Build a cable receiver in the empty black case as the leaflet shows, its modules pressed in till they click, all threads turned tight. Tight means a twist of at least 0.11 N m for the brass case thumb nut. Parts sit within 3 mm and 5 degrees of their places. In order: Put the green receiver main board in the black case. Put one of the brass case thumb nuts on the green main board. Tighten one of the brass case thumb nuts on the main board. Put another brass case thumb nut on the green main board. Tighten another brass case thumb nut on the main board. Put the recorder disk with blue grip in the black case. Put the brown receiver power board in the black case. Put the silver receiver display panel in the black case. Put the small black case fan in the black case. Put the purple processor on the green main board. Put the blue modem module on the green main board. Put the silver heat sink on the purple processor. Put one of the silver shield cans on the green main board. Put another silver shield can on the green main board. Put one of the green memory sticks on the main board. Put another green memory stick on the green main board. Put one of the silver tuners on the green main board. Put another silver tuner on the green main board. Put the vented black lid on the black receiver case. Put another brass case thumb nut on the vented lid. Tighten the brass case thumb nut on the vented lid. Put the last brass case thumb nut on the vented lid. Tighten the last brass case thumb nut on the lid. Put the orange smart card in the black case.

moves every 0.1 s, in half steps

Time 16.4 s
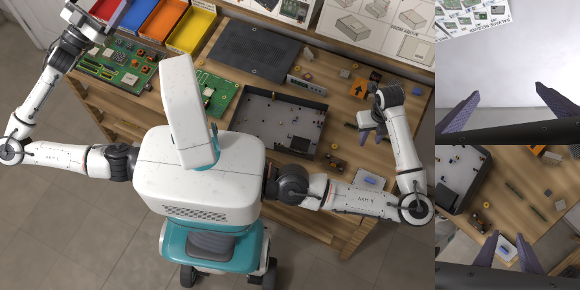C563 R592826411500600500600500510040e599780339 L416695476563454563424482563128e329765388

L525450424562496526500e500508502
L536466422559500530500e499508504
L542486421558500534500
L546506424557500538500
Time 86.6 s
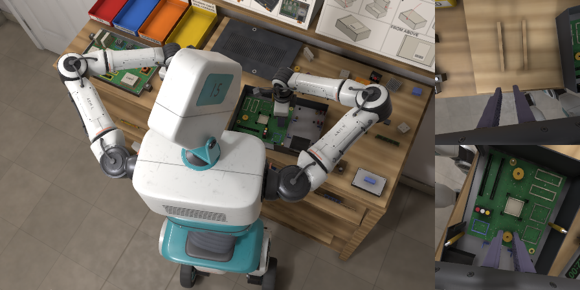C563 R525854449500600499527501596021e581760408 L439837466500600499591500458026e370752444

R498500501502606499500
R497500502500604500500e497492500
R497500502501604502500
R498500501500606500500
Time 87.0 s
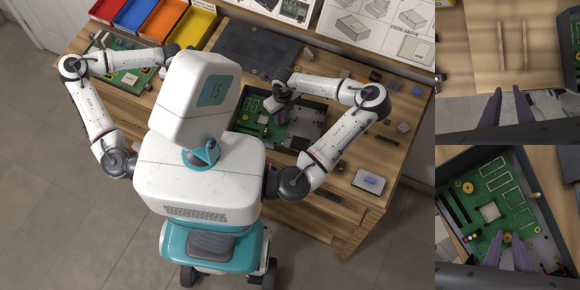C563 R525854449500600500588500548020e581758408 L439837466500600500591500458026e370752444

R500500500500606500505
R499500498500604500505e498492501
R499500498500604500500
R499500498500606500500
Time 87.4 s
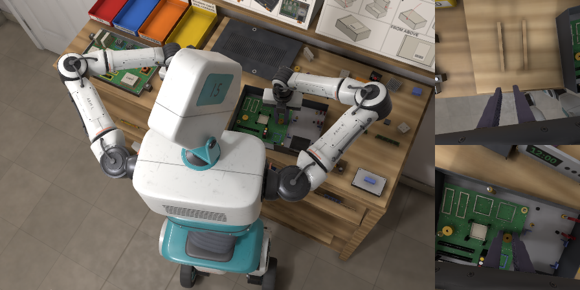C563 R525854449500600500595500469020e580757408 L439837466500600499591500458026e370752444

R499500498500606500500
R496500498500604500500e495494503
R496500498500604500500
R496500498498606501500e492488503
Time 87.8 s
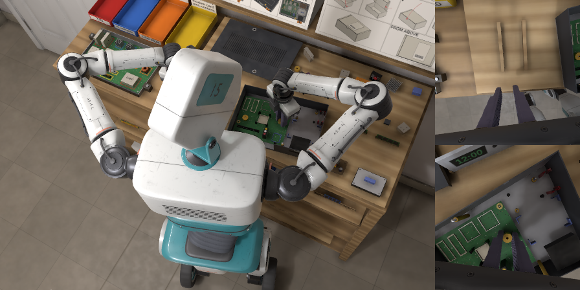C563 R525854449500600500543500410020e580757408 L439837466500600499591500458026e370752444

R497500500498606501500
R496500501500604500500
R496500501500596500510
R496500501500560500507
